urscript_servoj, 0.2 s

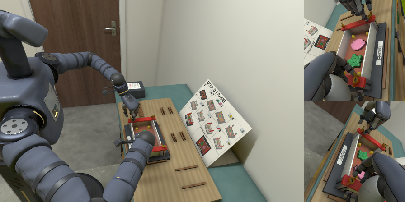R joints 81 54 -95 112 99 -47 -32, 454 -124 111, 0 0 -100, 14 99 0, 20, tips 14 24 124, 15 75 126, 6 44 74, -10 40 65, -22 39 60. L joints 61 54 -74 123 63 -57 15, 447 110 110, 0 0 -100, -59 81 0, 20, tips 15 -24 124, 14 -75 126, 7 -43 74, -10 -40 66, -21 -39 60. Torso joints 709. Base. Camera 328 -667 847, 23 75 -62, 97 -24 7
servoj([1.4212, 0.9404, -1.6620, 1.9470, 1.7365, -0.8287, -0.5613]) # right
rq_move(202) # right
set_thumb([0.014, 0.024, 0.124]) # right
set_index([0.015, 0.075, 0.126]) # right
set_middle([0.006, 0.044, 0.074]) # right
set_ring([-0.010, 0.040, 0.065]) # right
set_little([-0.022, 0.039, 0.060]) # right
servoj([1.0648, 0.9392, -1.2843, 2.1500, 1.1030, -0.9899, 0.2597]) # left
rq_move(202) # left
set_thumb([0.015, -0.024, 0.124]) # left
set_index([0.014, -0.075, 0.126]) # left
set_middle([0.007, -0.043, 0.074]) # left
set_ring([-0.010, -0.040, 0.066]) # left
set_little([-0.021, -0.039, 0.060]) # left
set_torso([0.709])
set_base([0.000, 0.000, 0.0000])

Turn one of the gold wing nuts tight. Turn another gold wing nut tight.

servoj([1.4114, 0.9273, -1.6439, 1.9000, 1.7938, -0.8611, -0.6571]) # right
set_thumb([0.015, 0.024, 0.124]) # right
set_index([0.014, 0.074, 0.126]) # right
set_middle([0.006, 0.044, 0.073]) # right
set_ring([-0.010, 0.040, 0.066]) # right
set_little([-0.021, 0.039, 0.059]) # right
servoj([1.0494, 0.9427, -1.2821, 2.1915, 1.0400, -1.0113, 0.3508]) # left
rq_move(208) # left
set_index([0.015, -0.070, 0.125]) # left
set_middle([0.006, -0.043, 0.074]) # left
set_ring([-0.010, -0.040, 0.065]) # left
set_little([-0.021, -0.039, 0.059]) # left
set_base([0.000, 0.000, -0.0001])
